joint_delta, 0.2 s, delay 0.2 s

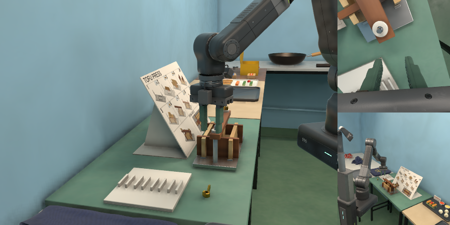R joints -13 38 89 1 54 -30, 543 50 142, -1 1 -100, -68 73 1, 36. Torso joints 491. Base. Camera 826 928 438, -18 -95 -26, -98 19 -3

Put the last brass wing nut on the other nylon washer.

R425585431498481535500
